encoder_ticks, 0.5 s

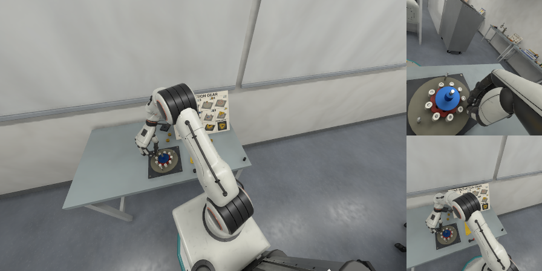R joints -7 44 86 -121 -82 78, 581 181 57, -5 -4 -100, -42 91 -2, 4, tips 22 53 176, 34 79 178, 9 79 178, -15 61 80, -31 59 73. Torso joints 542. Camera 10 121 804, 56 -30 -77, -47 -88 0
1963,2553,3030,673,1121,2934,4,22,53,176,34,79,178,9,79,178,-15,61,80,-31,59,73,542

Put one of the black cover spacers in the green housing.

1962,2560,3030,672,1130,2931,0,22,63,173,33,74,176,9,77,177,-15,61,79,-30,59,72,542
